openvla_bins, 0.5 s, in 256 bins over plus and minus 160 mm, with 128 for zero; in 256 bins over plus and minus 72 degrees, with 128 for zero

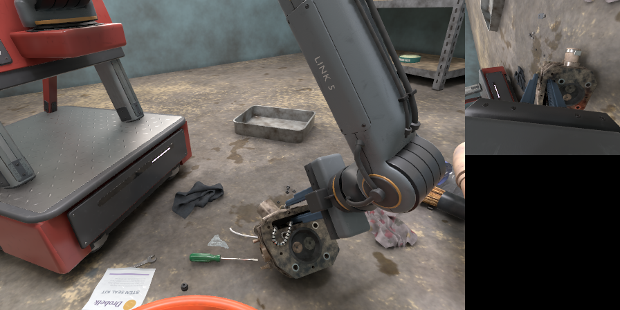R 132 115 597, -27 34 90, 28 92 -27, 24. Camera 509, -7 -88 -47

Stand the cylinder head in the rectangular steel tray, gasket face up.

128 128 129 128 128 128 1
